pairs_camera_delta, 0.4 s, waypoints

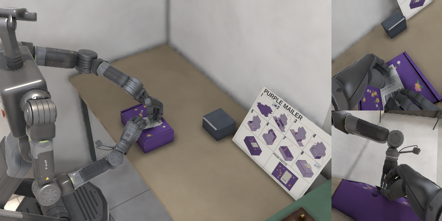R -129 55 1854, 36 -32 87, 31 -84 -44, 19, tips 16 28 125, 21 62 125, 4 62 126, -13 62 121, -28 64 109. L -54 42 1886, -5 84 55, -85 25 -46, 11, tips 15 -34 124, 21 -61 125, 4 -58 125, -13 -61 122, -27 -62 109. Base. Camera 2166, 0 -74 -67

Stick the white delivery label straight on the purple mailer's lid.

R: position x=-4 y=+3 z=-1 rotation rx=+0.0 ry=-0.1 rz=+0.2 thumb thumb_x=-1 thumb_y=+0 thumb_z=+0 index index_x=+0 index_y=+0 index_z=+0 middle middle_x=+0 middle_y=+0 middle_z=+0 ring ring_x=+0 ring_y=+0 ring_z=+0 little little_x=+0 little_y=+0 little_z=+0 | L: position x=-2 y=+8 z=+8 rotation rx=-0.6 ry=-0.6 rz=+0.5 grip=+11 thumb thumb_x=+0 thumb_y=-1 thumb_z=+0 index index_x=+1 index_y=-6 index_z=+2 middle middle_x=+0 middle_y=-15 middle_z=+6 ring ring_x=+0 ring_y=+0 ring_z=+0 little little_x=+0 little_y=+0 little_z=+0 | base forward=+0 left=+0 turn_left=+0.0
